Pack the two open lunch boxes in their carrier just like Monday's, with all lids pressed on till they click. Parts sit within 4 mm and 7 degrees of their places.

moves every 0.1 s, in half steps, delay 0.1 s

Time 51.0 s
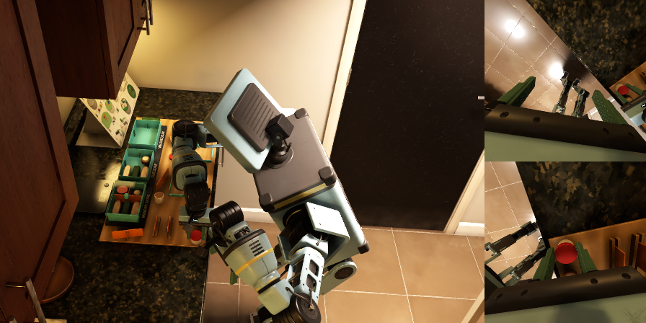C542 R480853536500600498400500504039e466803613 L505812476500600500450500587110e551790425

R500502500
R500476500
R497444503500498500500
R484422521501494502500
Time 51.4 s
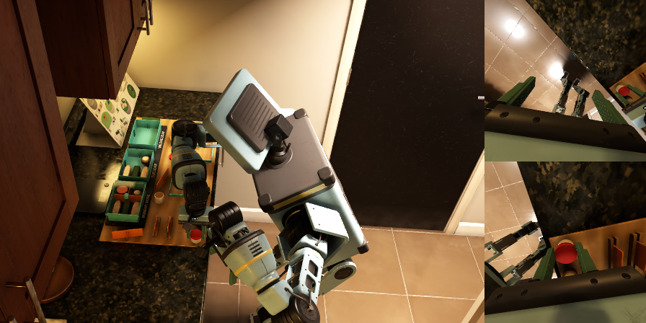C542 R480847536500600498400501503039e466800613 L505812476500600500450500587110e551790425

R471424543500490500500
R450448574502482499500
R433474597502476499500
R426490606500472500500
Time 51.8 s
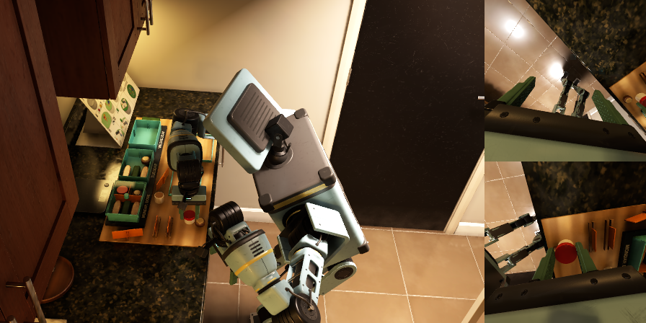C542 R470836551500600499400500491039e465796627 L505812476500600500450500587110e551790425

R428498605500472500500e505504600
R428500605502472499500e514484597
R427500603502472499500e520490595
R425498604501472502500e521506586
